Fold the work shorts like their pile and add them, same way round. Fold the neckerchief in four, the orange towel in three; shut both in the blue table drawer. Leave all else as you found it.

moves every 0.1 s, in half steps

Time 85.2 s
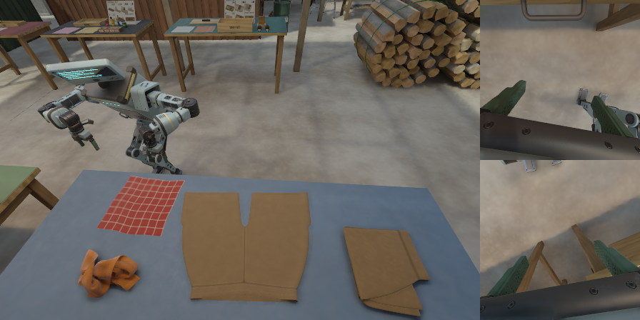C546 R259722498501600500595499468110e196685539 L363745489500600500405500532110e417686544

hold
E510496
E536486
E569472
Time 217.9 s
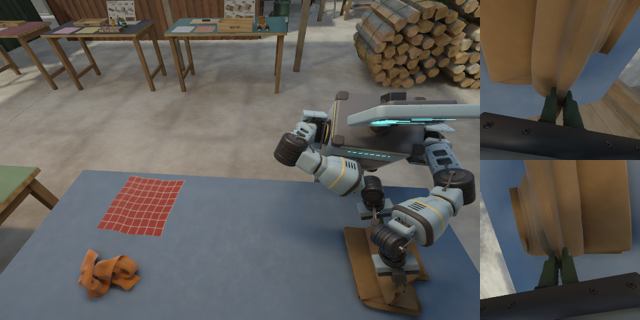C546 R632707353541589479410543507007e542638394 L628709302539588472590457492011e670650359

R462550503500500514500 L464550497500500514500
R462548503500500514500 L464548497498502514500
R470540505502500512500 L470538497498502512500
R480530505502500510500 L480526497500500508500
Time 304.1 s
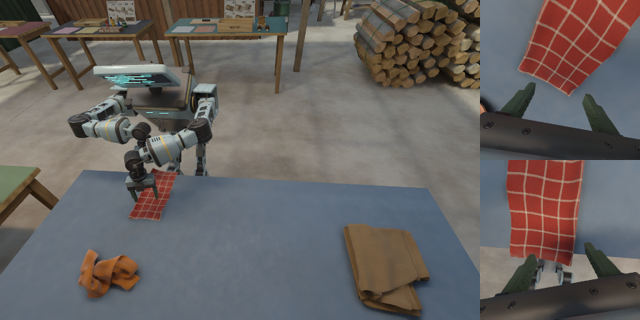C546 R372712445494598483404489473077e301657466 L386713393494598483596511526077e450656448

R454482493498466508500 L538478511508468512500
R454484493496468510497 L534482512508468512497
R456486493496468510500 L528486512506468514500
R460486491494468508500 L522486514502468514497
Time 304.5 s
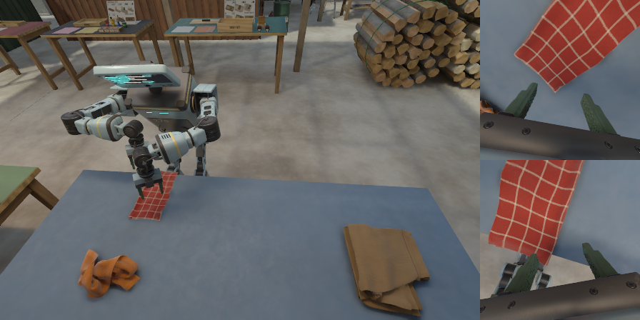C546 R362709444492597478415482450074e293655469 L393709396488598486585518550071e460655450

R462486487492468508500 L518488516500470514500
R462486487490466506495 L516488518498472516500e548492513
R462488485490466506500 L516488518496472516500e548490515
R464488483490468506497e460490523 L516488520496470516495e546494515
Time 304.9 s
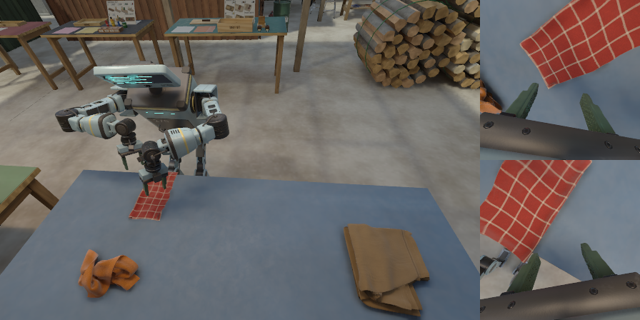C546 R355706441494595470429475434069e284654473 L396706399481596481572526565071e470653452

R464488483490468506500 L516490522496470516500e544496515
R462490483490468506500 L516490522496472516500
R460492479490468506500 L514494524498472514500
R462492479492466506495 L512494524498472514495
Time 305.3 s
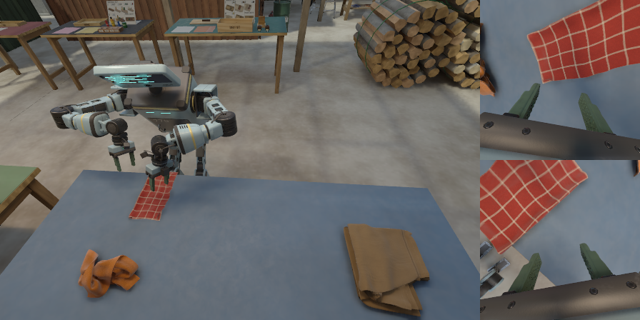C546 R346704436498592461451465420061e275653479 L400704405475593474549536579061e480653456

R462492477492466508500 L512494526496470516500
R462494477490468506500 L512494526496472516500
R470496480492474504500 L508496522496478512500
R478498486494482504500 L504498518498484508500
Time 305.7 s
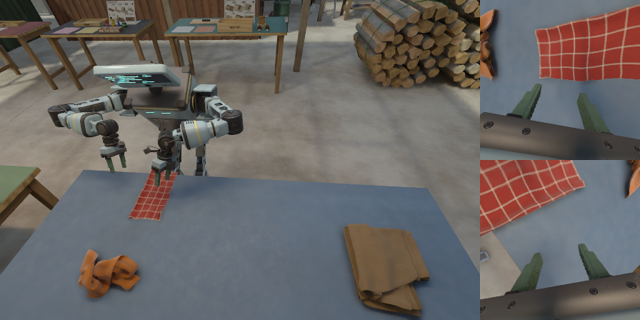C546 R339703432503590456469459414061e266655485 L402703410472590467531541585061e487653459

R488500492496490502500 L504500510500490504500
hold
hold
hold
B496501501
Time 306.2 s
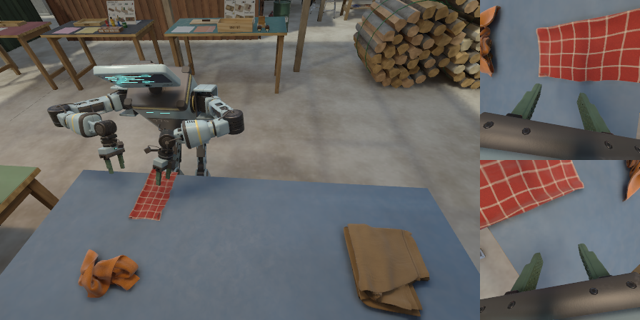C546 R337703431504589455474457414061e265655486 L403703411472590465527542587061e488654460

B484504503
B469507506
L502496508 B457510509
B452511510
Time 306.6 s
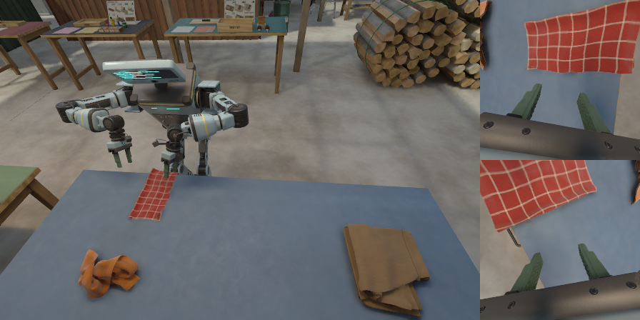C546 R345703444505589455475457413061e270655495 L411703425473590465525542587061e493654473

B455510509
B467507506
B483504503
hold
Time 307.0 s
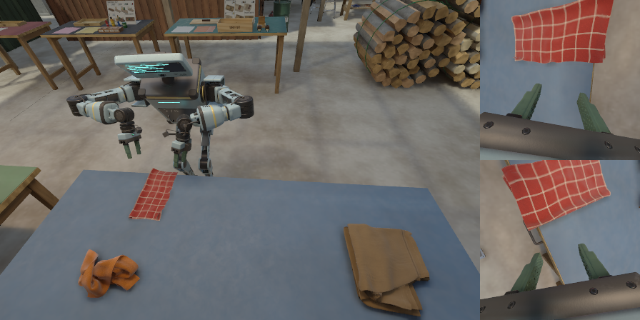C546 R351702457506589454477457413061e276655508 L417702438473589464524542587061e500654490

hold
hold
hold
hold
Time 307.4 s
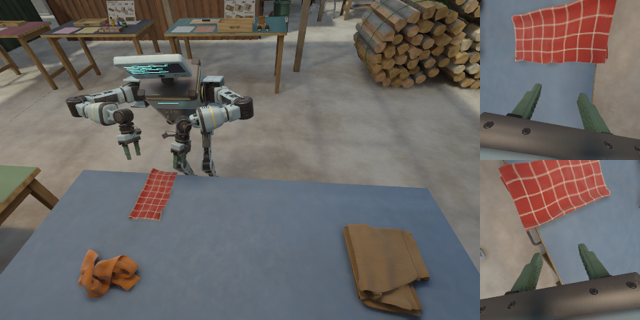C546 R351703455506589455477457413061e276655507 L417703437473590464524542588061e500654489

hold
hold
R506502504498498500500 L494504512498498502500
R514504508494494500500 L489508528494496504500
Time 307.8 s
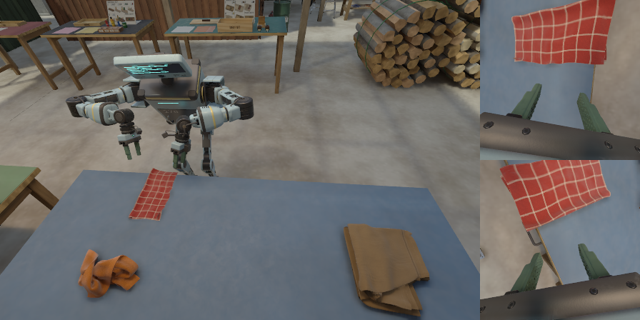C546 R352703456506589454478456413061e276655507 L416704439473589463522543587061e500654489

R522510512488490500500 L483514544488496506500
R526516515486488498504 L477520552486494506503
R528522515484488498500 L475526553486492508500
R530526513484488500505 L473530551484492508505
